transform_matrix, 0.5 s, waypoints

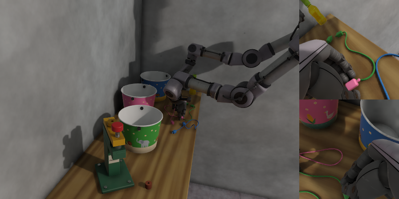R 612 -31 117, -47 24 -85, 86 31 -40, 0, tips 13 40 124, 21 49 125, 5 50 124, -11 41 61, -27 38 55. L 541 137 14, -7 -1 -100, -19 98 0, 22, tips 15 -28 124, 22 -65 125, 5 -66 125, -11 -40 66, -27 -38 59. Base. Camera 46 1193 627, 51 -76 -41, -82 -57 4
right matrix: -0.168 0.864 -0.475 0.612 0.921 0.309 0.237 -0.031 0.351 -0.398 -0.848 0.117; gripper: 0.000; thumb: 0.013 0.040 0.124; index: 0.021 0.049 0.125; middle: 0.005 0.050 0.124; ring: -0.011 0.041 0.061; little: -0.027 0.038 0.055
left matrix: -0.980 -0.189 -0.065 0.541 -0.188 0.982 -0.015 0.137 0.067 -0.002 -0.998 0.014; gripper: 0.022; thumb: 0.015 -0.028 0.124; index: 0.022 -0.065 0.125; middle: 0.005 -0.066 0.125; ring: -0.011 -0.040 0.066; little: -0.027 -0.038 0.059
base: 0.000 0.000 0.000

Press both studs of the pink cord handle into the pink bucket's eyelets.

right matrix: -0.168 0.864 -0.474 0.612 0.920 0.310 0.238 -0.031 0.353 -0.397 -0.848 0.117; thumb: 0.014 0.044 0.123; index: 0.021 0.051 0.125; middle: 0.005 0.049 0.124
left matrix: -0.980 -0.189 -0.066 0.541 -0.189 0.982 -0.013 0.137 0.068 -0.001 -0.998 0.014; gripper: 0.007; thumb: 0.015 -0.034 0.124; index: 0.021 -0.055 0.125; middle: 0.005 -0.058 0.125; ring: -0.012 -0.040 0.065
